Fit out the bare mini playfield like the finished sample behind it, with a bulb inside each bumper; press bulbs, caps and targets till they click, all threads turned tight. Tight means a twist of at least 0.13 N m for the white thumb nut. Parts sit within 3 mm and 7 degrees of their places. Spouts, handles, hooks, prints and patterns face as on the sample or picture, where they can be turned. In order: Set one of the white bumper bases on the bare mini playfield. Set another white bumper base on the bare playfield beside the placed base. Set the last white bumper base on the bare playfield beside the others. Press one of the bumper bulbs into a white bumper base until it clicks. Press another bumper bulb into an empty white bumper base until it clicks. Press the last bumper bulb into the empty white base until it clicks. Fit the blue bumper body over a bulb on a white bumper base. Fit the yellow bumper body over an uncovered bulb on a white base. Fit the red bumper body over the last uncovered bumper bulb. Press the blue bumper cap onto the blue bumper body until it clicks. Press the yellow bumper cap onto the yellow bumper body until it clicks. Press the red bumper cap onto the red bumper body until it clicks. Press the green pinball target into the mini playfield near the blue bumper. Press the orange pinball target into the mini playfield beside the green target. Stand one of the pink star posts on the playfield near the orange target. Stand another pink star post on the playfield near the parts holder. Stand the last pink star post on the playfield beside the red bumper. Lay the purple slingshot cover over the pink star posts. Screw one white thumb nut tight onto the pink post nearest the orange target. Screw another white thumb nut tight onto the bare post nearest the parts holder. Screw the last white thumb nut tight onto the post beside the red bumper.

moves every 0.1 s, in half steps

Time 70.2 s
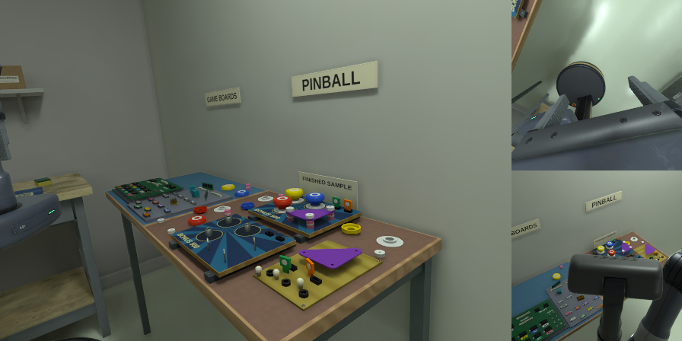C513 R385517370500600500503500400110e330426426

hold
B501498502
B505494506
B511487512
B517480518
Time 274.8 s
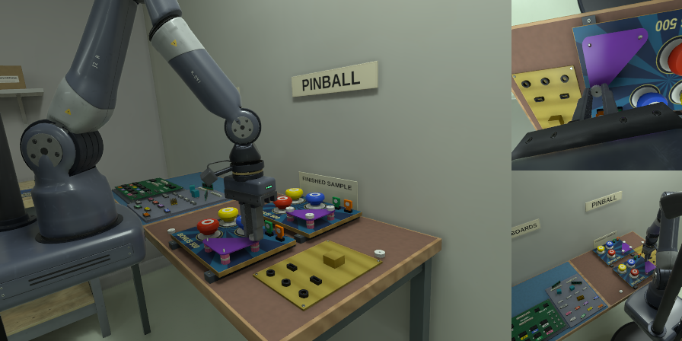C513 R496570397500600500438500579019e455438398

R500500500500604500500
R500500500500566500500
hold
hold
hold
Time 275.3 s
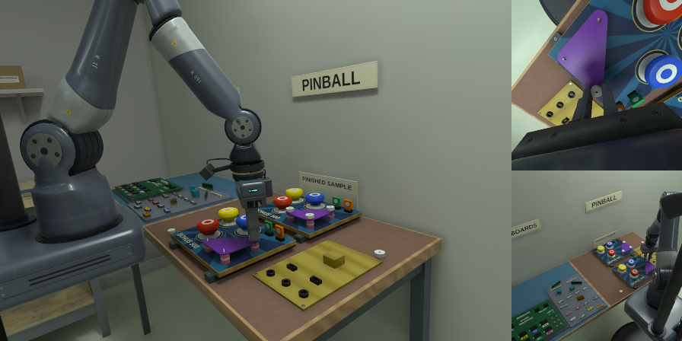C513 R496570397500600500483500599019e455438398

R500500500500454500510
R500500500500408500508
R500500500500390500500
R498500499500388500500
R498500499500388500500
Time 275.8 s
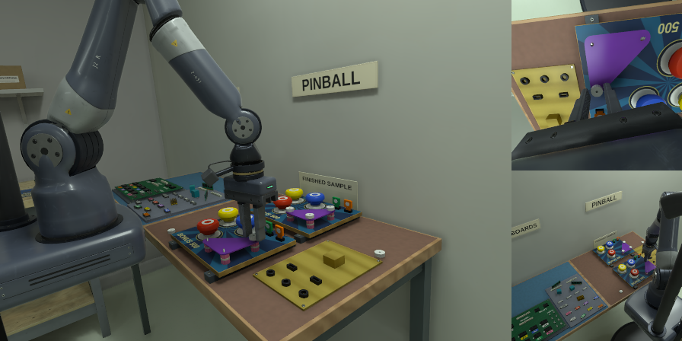C513 R497571397500600500427500569027e455438398

R498498499500390500500
R498498499500390500500
R498500499500388500500
R500500500500388500500
R500500500500388500500
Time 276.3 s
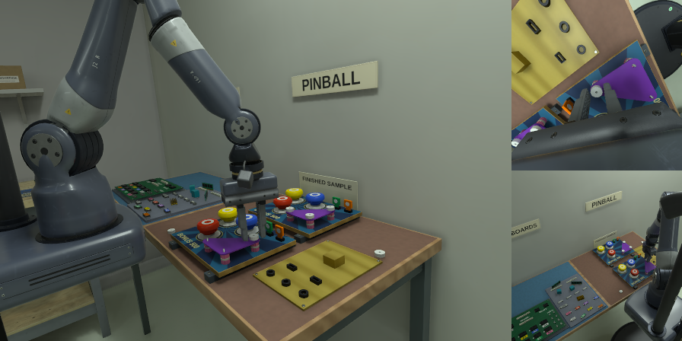C513 R496571397500600500404500472027e455438398

R500498500500388500500
R498498499499388502500
R498500499499388502500
R500500500500388500500
R500500500500388500500
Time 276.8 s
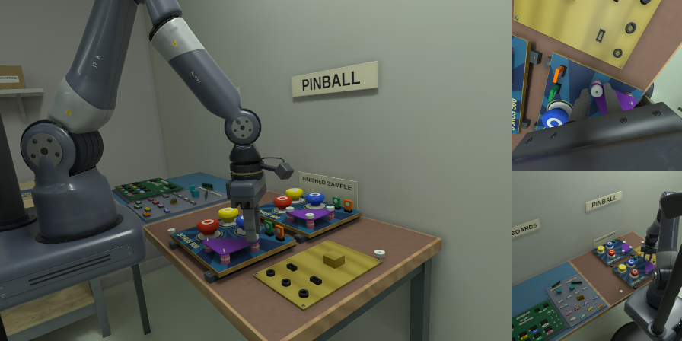C513 R496571397500600500486500401027e455438398

R498498499500388500500
R498498499500388500500
R500500500500390500500
R500500500500388500500
R500500500500390500500
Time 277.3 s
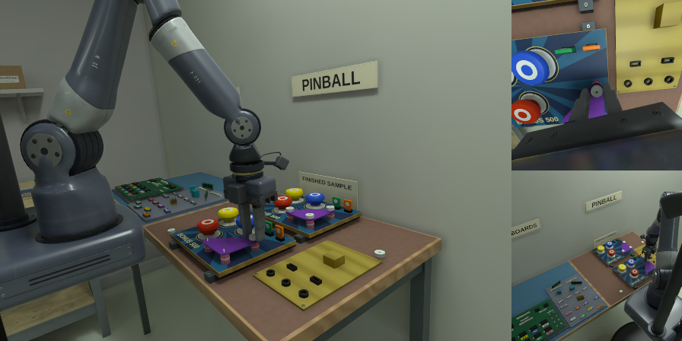C513 R496571397500600500579500439027e455438398

R498498499500390500500
R498498499500388500500
R500500500500388500500
R500500500500388500500
R500500500500388500500
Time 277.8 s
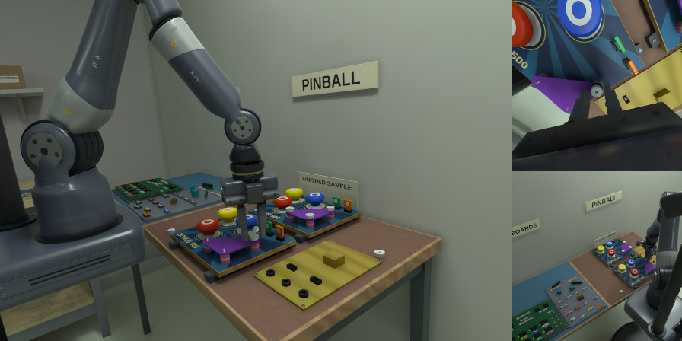C513 R496571397500600501593500537027e455438398

R498498499500388500500
R498498499500388500500
R500500500500402500473
R500500500500474500500
R500500500500552500500
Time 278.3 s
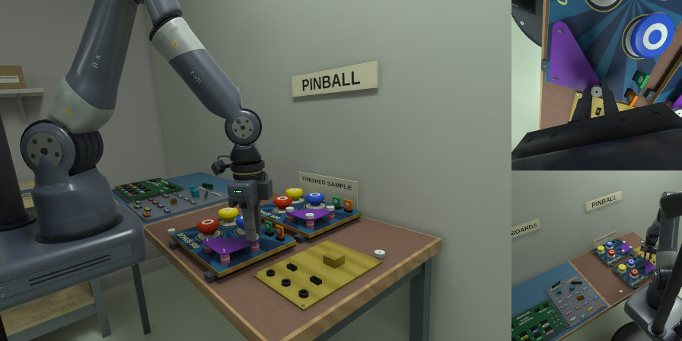C513 R496571397500600500539500592020e455438398

R498498499500590500500
R498500499500596500500
R500500500500596500500
R500498500498598499500
R500498500498598499500
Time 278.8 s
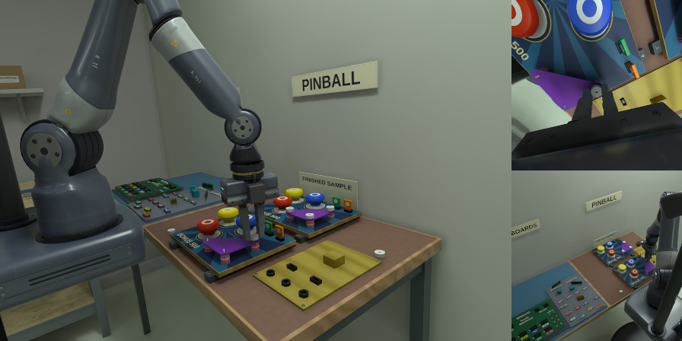C513 R496571397500600501593500538020e455438398

R500498500500596500500
R500498500500596500500
R500500500500596500500
R500500500500596500500
R500500500500590500500
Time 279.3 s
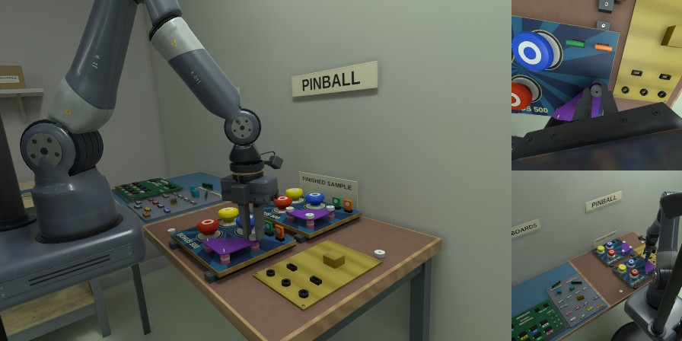C513 R496571397500600500587500450020e455438398

R500498500500556500500
R500498500500520500500
hold
hold
R500498500500542500500
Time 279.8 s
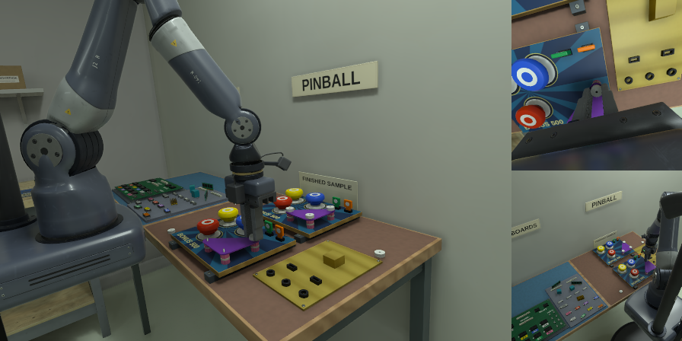C513 R496571397500600500565500424020e455438398

R500498500500586500500
R500500500500604500500
R500500500500604500500
R500500500500602500500
R500498500500604500500
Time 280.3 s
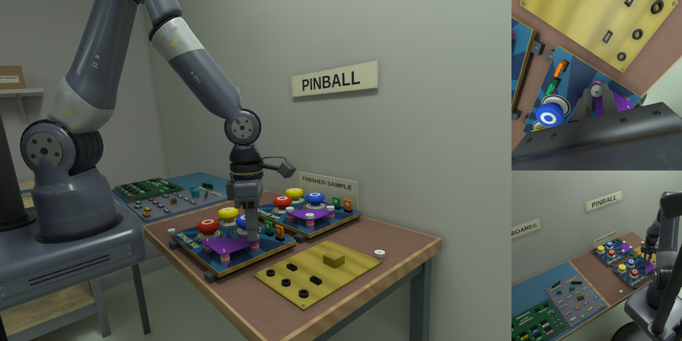C513 R496571397500600500491500400020e455438398

R500498500500606500500
R500498500500604500500
R500498500500604500500
R500500500500598500500
R500500500500562500500
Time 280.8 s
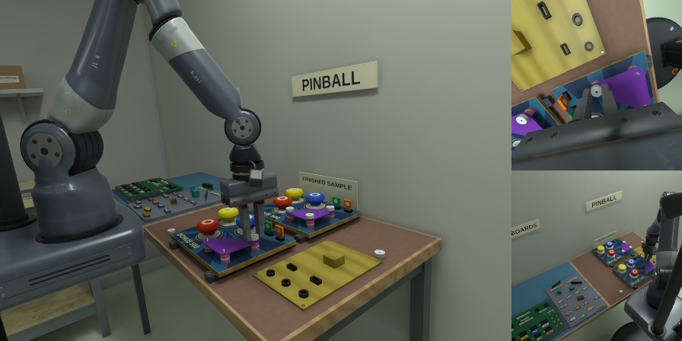C513 R496571397500600500412500452020e455438398

hold
hold
hold
R498498499500538500500
R498498499500578500500
